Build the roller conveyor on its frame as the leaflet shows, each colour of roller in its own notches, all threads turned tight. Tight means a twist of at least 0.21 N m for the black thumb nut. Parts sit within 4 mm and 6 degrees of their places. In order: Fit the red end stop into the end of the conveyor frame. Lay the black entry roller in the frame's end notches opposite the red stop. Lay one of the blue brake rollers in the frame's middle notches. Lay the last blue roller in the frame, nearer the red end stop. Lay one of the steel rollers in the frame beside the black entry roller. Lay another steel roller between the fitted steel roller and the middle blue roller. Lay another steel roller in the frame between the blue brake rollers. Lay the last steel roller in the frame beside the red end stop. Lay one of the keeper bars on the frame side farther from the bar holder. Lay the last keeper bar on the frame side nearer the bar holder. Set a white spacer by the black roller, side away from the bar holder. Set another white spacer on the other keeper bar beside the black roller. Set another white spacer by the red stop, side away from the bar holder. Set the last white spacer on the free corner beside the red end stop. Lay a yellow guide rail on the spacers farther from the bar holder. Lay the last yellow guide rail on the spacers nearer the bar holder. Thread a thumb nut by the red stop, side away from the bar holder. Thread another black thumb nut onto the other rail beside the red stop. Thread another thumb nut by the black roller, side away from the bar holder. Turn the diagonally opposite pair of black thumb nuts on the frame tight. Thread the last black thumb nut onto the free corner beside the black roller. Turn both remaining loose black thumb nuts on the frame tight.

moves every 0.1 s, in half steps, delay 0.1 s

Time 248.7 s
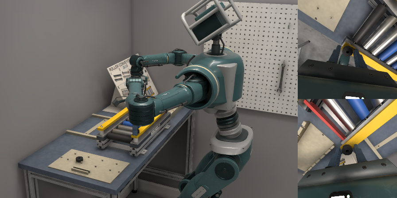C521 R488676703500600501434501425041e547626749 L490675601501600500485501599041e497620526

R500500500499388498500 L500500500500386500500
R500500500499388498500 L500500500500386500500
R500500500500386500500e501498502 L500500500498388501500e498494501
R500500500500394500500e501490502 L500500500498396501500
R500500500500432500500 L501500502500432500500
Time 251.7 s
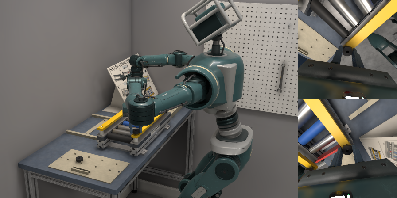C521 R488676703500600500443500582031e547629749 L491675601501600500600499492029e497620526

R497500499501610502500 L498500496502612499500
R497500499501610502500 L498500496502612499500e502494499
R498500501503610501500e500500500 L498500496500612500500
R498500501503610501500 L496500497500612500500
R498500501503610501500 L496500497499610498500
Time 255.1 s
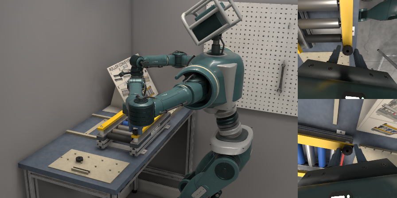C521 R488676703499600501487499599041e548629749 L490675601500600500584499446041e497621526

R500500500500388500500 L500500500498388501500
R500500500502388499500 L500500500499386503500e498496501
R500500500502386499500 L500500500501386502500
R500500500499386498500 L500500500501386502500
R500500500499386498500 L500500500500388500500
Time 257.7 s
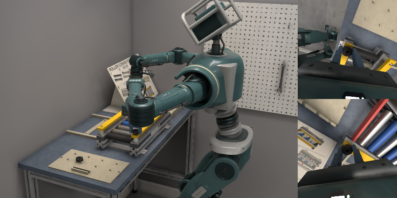C521 R488676703500600501539501408030e547624749 L490675601502600499405502530030e497621526

R500500500500598500500 L500500500502610499500
R500500500500592500500 L500500500502614499500
R500500500500588500500 L500500500502614499500e500494500
R500500500500588500500 L500500500502614499500
R500500500500588500500 L500500500502614499500
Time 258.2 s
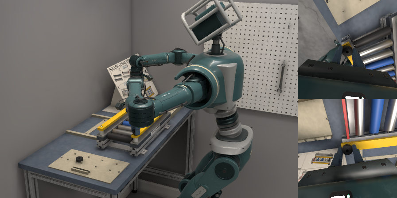C521 R488676703500600501454501411030e547625749 L490675601501600499477501597030e497621526

R500500500500580500500 L502500499501614497500
R500500500500550500500 L501500497501614497500
R500500500500520500500 L501500497501614497500
L501500497502614499500
L501500497504610498500e504492495
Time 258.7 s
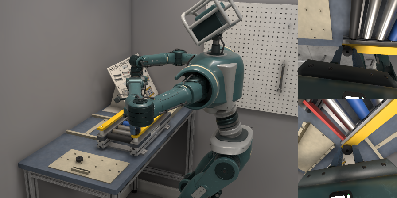C521 R488676703500600501419501442030e547626749 L490675601502600499572500569030e496621527

L500500496501590497500
L500500496501566497500
L500500496501554497500
L498500496500552500500
L499500498500552500500
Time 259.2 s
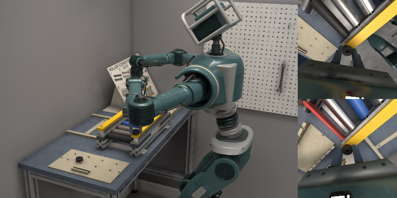C521 R488676703500600501419501442030e547626749 L491675601502600500600498506029e497621526

L499500498500552500500
L499500498500554500500
L499500498502552499500
L499500498501540497500
L500500500500486500500
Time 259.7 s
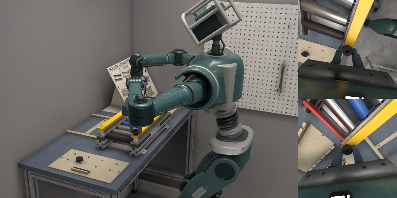C521 R488676703500600501419501442030e547626749 L490675601502600500592498462029e497621526

hold
hold
hold
hold
R500500500500546500500
R500500500500592500500
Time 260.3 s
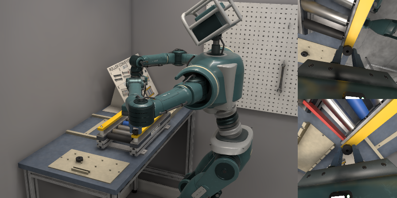C521 R488676703500600501417501445030e547626749 L490675601502600500595498470029e497621526

R500500500500612500500
R500500500500610500500
R500500500500590500500
R500500500500566500500
R500500500500554500500
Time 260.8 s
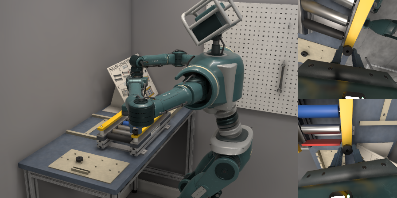C521 R488676703500600500405500531030e548628749 L490675601502600500595498470029e497621526

R500500500500552500500
R498500501500552500500
R498500501500552500500
R498500501500552500500
R498500501500552500500
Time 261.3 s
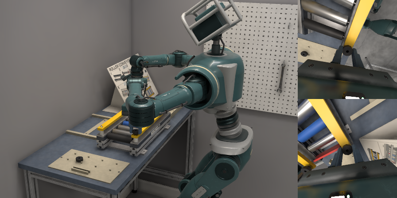C521 R488676703500600500430500571030e548629749 L490675601502600500595498470029e497621526

R498500501500540500500
R498500501500528500500
R500500500500490500500 L500500500500500500500
hold
hold
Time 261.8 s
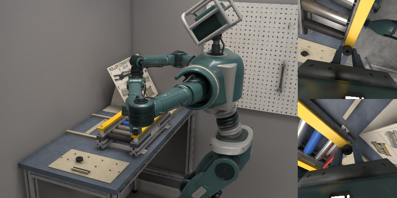C521 R488676703500600500442500582030e548629749 L490675601502600500596498470029e497621526

hold
hold
R500500500500500500512 L500500500500500500513
hold
hold
hold
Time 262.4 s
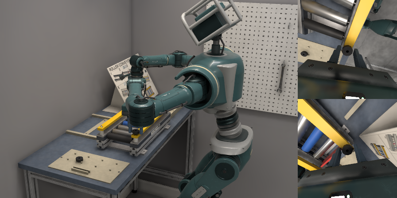C521 R488676703500600500442500581042e548629749 L491675601502600500596498470042e497621526

R502492499 L500490500
R504472498 L497468499500496500500
R513462495 L486456496500486500500
R532470487 L467460491500472500500
R554482477 L448480488500460500500
